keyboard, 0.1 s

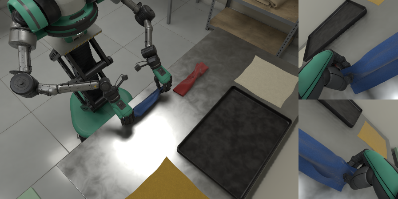R -109 993 580, 0 100 0, 74 0 -67, 3, tips 16 41 123, 21 59 125, 4 59 124, -12 55 122, -28 57 109. L 63 991 759, -1 100 -2, -73 1 68, 4, tips 16 -41 122, 21 -58 124, 4 -61 124, -12 -58 121, -28 -60 109. Base. Camera 1042, 0 82 57, 100 0 0

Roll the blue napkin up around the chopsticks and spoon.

R> d2 r4 s2 x3 L> d2 r4 s1 x4
